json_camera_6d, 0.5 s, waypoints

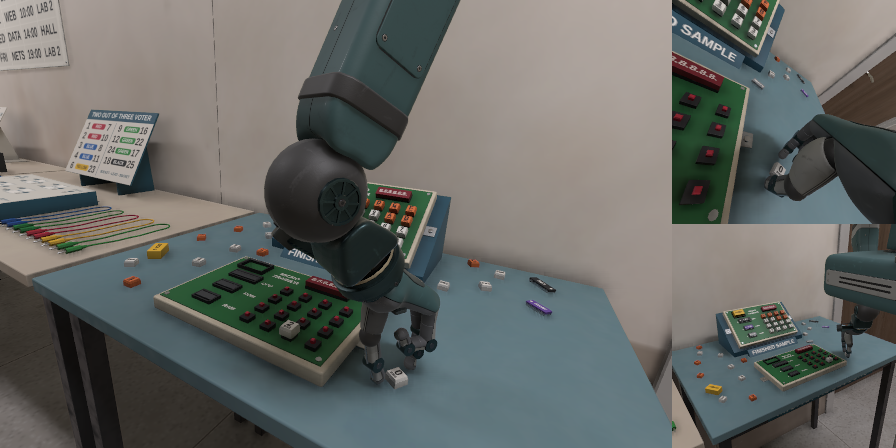R 67 158 371, -5 96 29, 87 -10 48, 18, tips 15 23 125, 15 70 126, 7 44 73. Base. Camera 272, 5 -96 -29
{"arm": {"position": [0.067, 0.158, 0.371], "rotation": [-0.490, -0.273, 0.828, 0.870, -0.101, 0.482], "gripper": 0.018, "thumb": [0.015, 0.023, 0.125], "index": [0.015, 0.070, 0.126], "middle": [0.007, 0.044, 0.073]}, "base": [0.000, 0.000, 0.000]}

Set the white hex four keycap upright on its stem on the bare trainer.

{"arm": {"position": [0.068, 0.135, 0.365], "rotation": [-0.491, -0.275, 0.826, 0.870, -0.102, 0.483], "gripper": 0.019, "thumb": [0.015, 0.023, 0.125], "index": [0.015, 0.071, 0.126], "middle": [0.007, 0.044, 0.074]}, "base": [0.000, 0.000, 0.000]}
